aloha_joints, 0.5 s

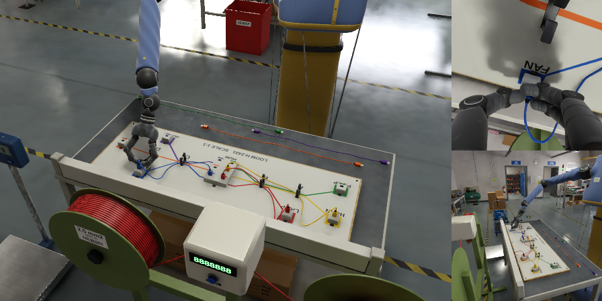R joints 53 71 -87 83 -24 -20 3, 790 -727 62, 54 -15 -83, 6 99 -13, 0, tips 0 -13 160, 15 -2 156, -15 17 162. Torso joints 930. Base. Camera 1975 -197 1184, -76 -10 -64, -13 99 0
[0.926, 1.234, -1.523, 1.441, -0.414, -0.347, 0.047, 0.00, 0.000, -0.013, 0.160, 0.015, -0.002, 0.156, -0.015, 0.017, 0.162, 0.930, 0.000, 0.000, 0.000]

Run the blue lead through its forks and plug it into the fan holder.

[0.923, 1.238, -1.522, 1.449, -0.400, -0.355, 0.044, 0.05, 0.000, -0.019, 0.159, 0.015, 0.004, 0.156, -0.015, 0.023, 0.161, 0.930, 0.000, 0.000, 0.000]
